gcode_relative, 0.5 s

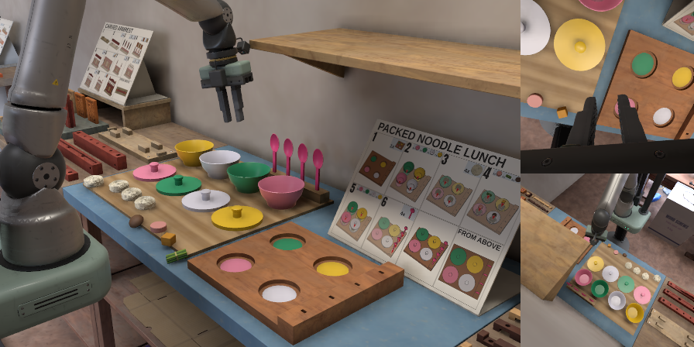R 512 41 291, 7 -15 -99, 41 -90 17, 22. Base. Camera -238 -1023 650, 57 74 -36, 79 -62 -2

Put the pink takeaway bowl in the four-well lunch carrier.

G91 G1 X51.8 Y64.7 Z-81.6 A-3.3 B-1.4 C9.9 S22.2
